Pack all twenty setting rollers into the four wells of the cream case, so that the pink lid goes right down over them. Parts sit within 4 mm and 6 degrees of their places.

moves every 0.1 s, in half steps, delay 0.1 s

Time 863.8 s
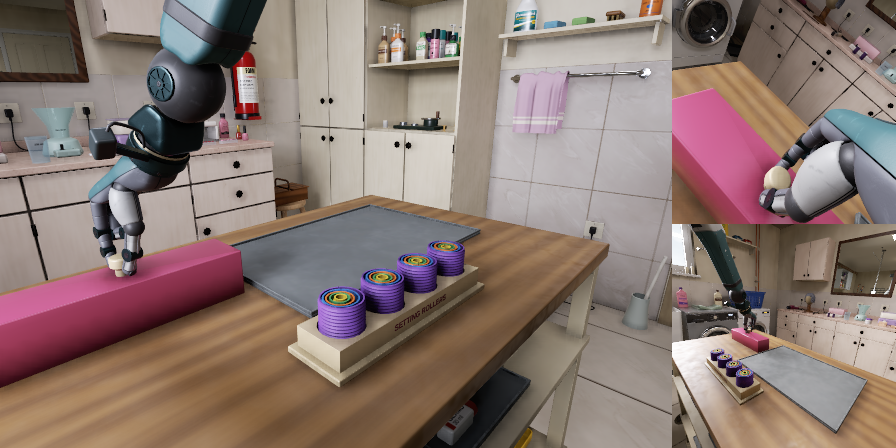C518 R433547365492599488417500555011t515529625i515565625m507544567e515428336

R496490498506490496500
R494494495509486495500
R493496492512478493500m500501498
R491498491515474492500
R492498489517470493500
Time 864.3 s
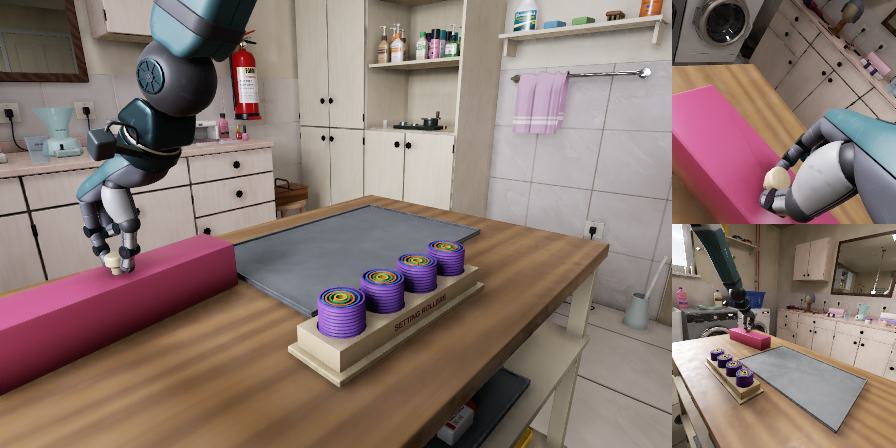C518 R432546364499600497409500542011t515529625i515565625m507545563e514427335

R494500490519470493500
R496502494520470494500
R498504495520472494500
R500502496518476495500
R499500497514480498500t502510498
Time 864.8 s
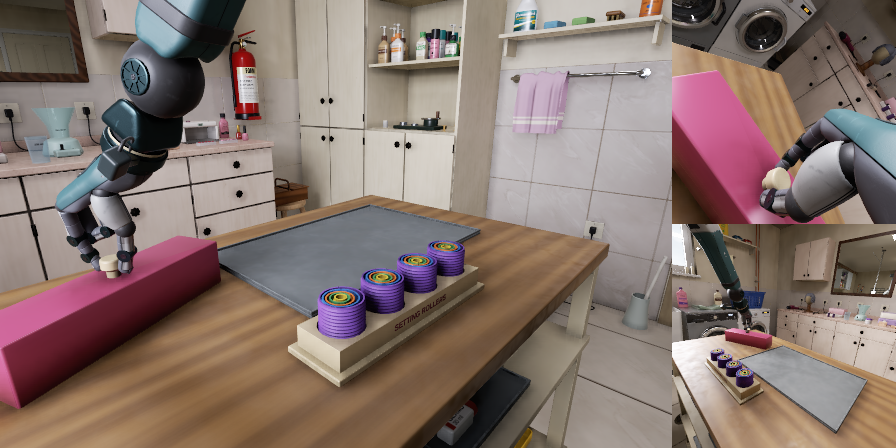C518 R431547363502599514402500518011t515529625i515565625m507545563e513428333

R501500498510486498500
R501500498507492499500
R501494498
R500486500500500500500
R500474500497504501500
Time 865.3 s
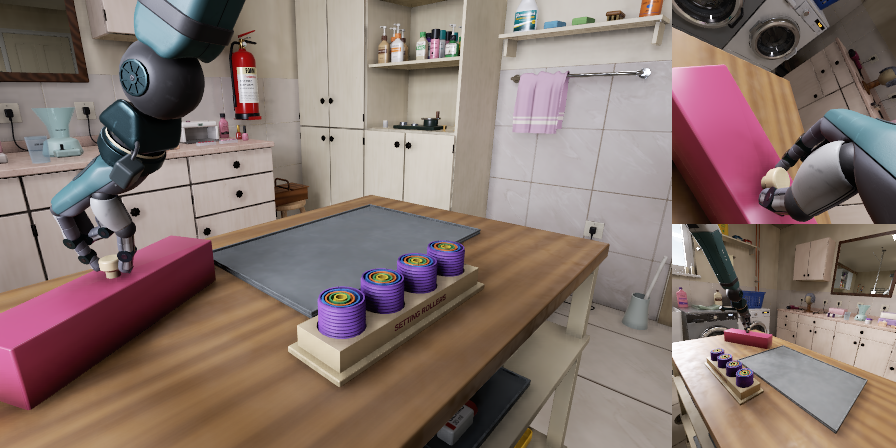C518 R431546362502598519401500511011t516529625i515565625m507545563e513427332

R502460501496506500500
R502444501496508500500t500509497
R504434502493508501500
R517432501493510501500
R534434503493510501500
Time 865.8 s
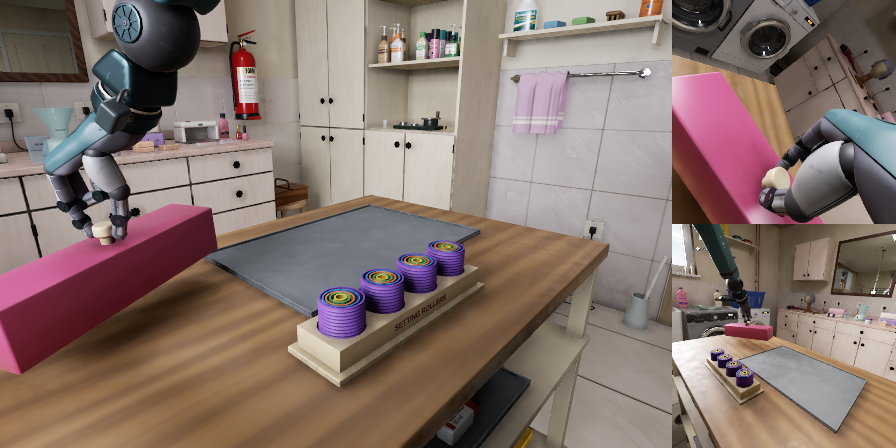C518 R432532362502599515402500517011t516529624i515565625m507545563e517416332

R556448504496510500500
R571464505496510500500
R582480504498510499500
R587488504498508499500
R590496505501508498500
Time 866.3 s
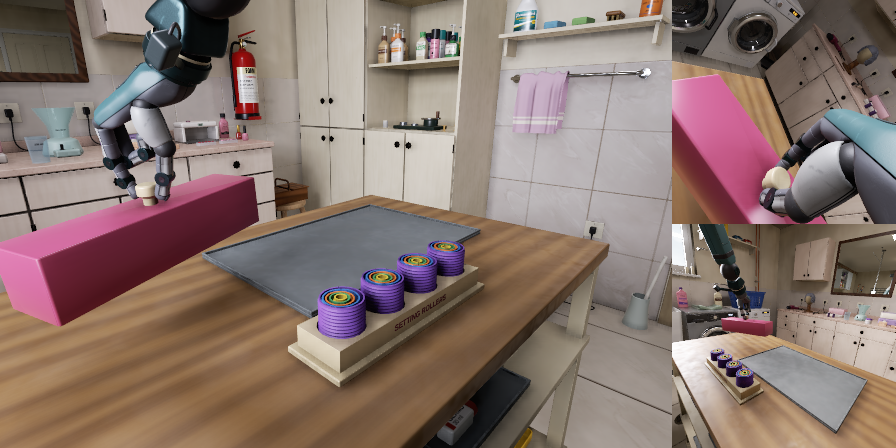C518 R450524363502599512403499526011t516529624i515565625m507545563e525400332

R592498506501508498500
R591500504501508498500
R590500505500510500500
R590500505498510499500
R592500506499510497500
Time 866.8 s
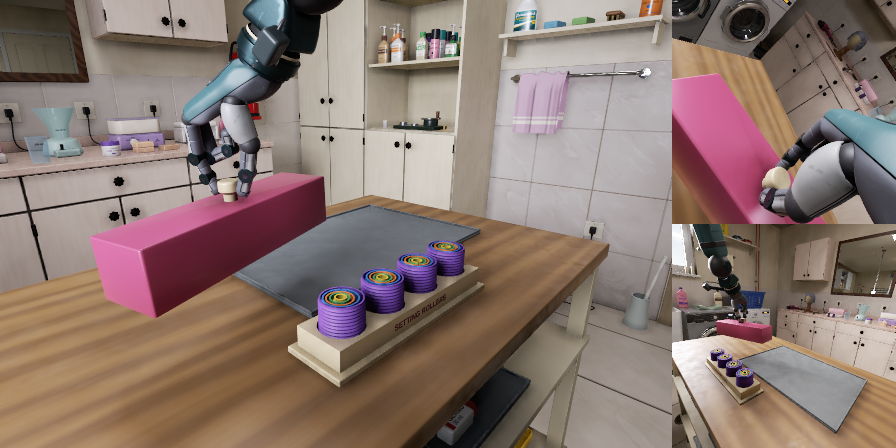C518 R471524364503599512405499533011t516529624i515565625m507545563e532393334

R593498504501510498500
R590498505501510498500
R586500506501512498500
R580500505500512500500
R566500505500510500500
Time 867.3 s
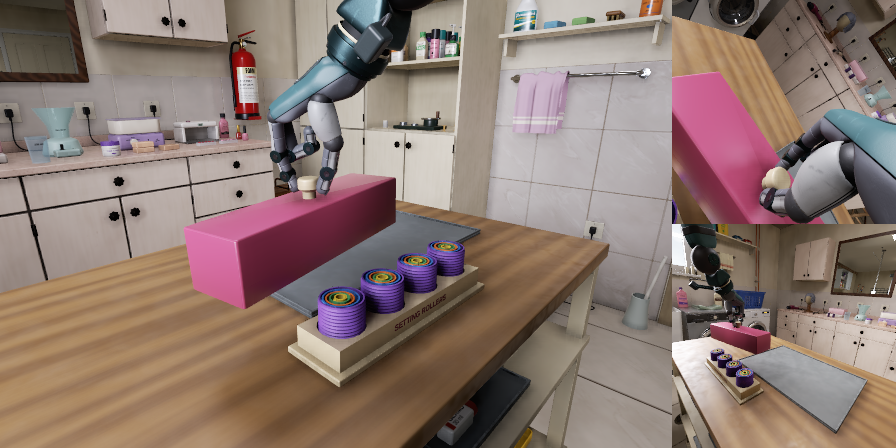C518 R494524365504599511409499541011t516529624i515565625m507545563e540387336

R551498504501508498500
R536500504499506497500
R523500502
R513500502
hold
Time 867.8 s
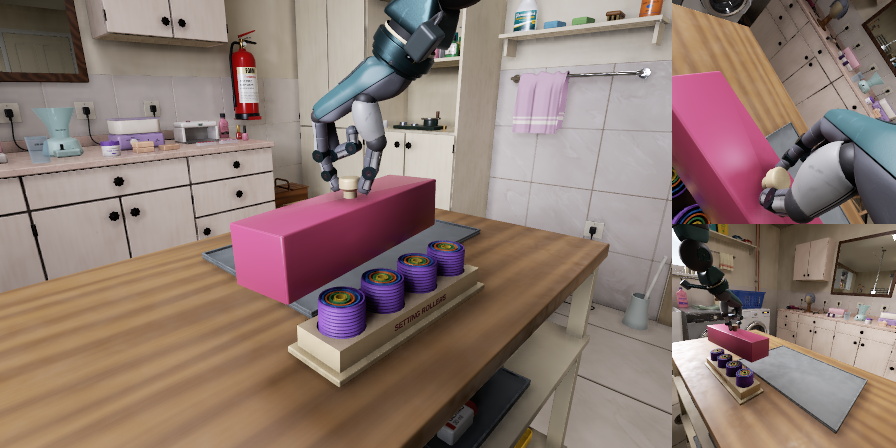C518 R505524365506599511411500546011t516529624i515565625m507545563e544385339

hold
hold
R506498501500502500500
R516498499
R532498498501506503500
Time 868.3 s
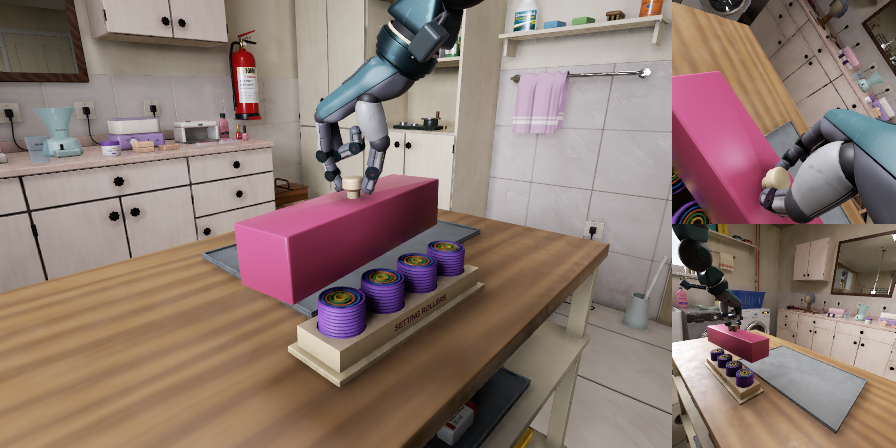C518 R505524365506599511412500547011t516529624i515565625m507545563e544385339

R546500496501510503500
R555502495501512503500
R556508494501512503500
R544520496499510502500
R527530499t499508498
